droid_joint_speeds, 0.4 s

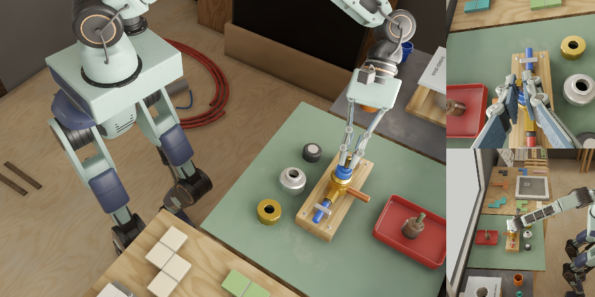R joints -60 61 -37 68 -12 69 -72, 586 224 151, 28 -65 -71, -92 -40 0, 9. Torso joints 358. Base. Camera 800 -339 851, -46 43 -78, 68 73 0

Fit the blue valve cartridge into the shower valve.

[0.01, 0.02, 0.01, -0.02, 0.00, 0.00, 0.01, 1.00, -0.001, 0.000, 0.000, 0.000]
